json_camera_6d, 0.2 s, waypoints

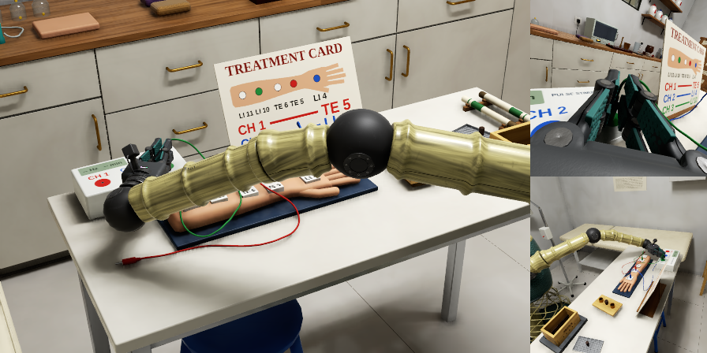R -222 -53 1641, 19 -51 84, 98 7 -18, 10. Camera 885, -3 -86 -51
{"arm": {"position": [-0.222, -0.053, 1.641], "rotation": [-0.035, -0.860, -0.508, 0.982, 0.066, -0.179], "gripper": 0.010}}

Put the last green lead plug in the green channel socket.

{"arm": {"position": [-0.223, -0.054, 1.639], "rotation": [-0.036, -0.861, -0.508, 0.982, 0.065, -0.179], "gripper": 0.027}}
